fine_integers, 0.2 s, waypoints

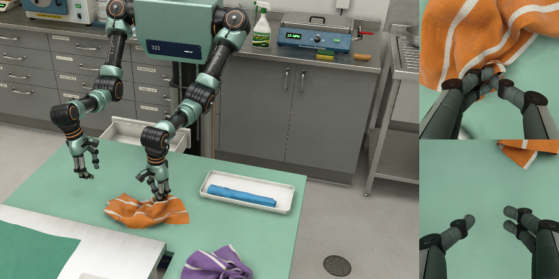R 586 -154 920, -5 26 -96, 100 0 -5, 40, tips 0 -29 146, 12 28 146, -12 28 147. L 612 109 886, 1 0 -100, -51 -86 -1, 0, tips 0 9 144, 12 -1 147, -12 -2 145. Base. Camera 1689 589 1884, -81 -23 -55, -28 96 1
58622,-15415,91975,-20707,-20511,-2231,3999,0,-2896,14568,1152,2807,14631,-1151,2819,14657,61225,10885,88572,-30254,8315,-127,0,0,898,14398,1152,-116,14668,-1151,-189,14508,0,0,0

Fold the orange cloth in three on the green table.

58610,-15430,91981,-20709,-20510,-2221,4036,0,-2948,14551,1152,2819,14625,-1151,2840,14650,61259,10834,88697,-30587,6984,-112,0,0,-1333,13118,1151,1937,13519,-1152,1413,13617,-10,-8,-4
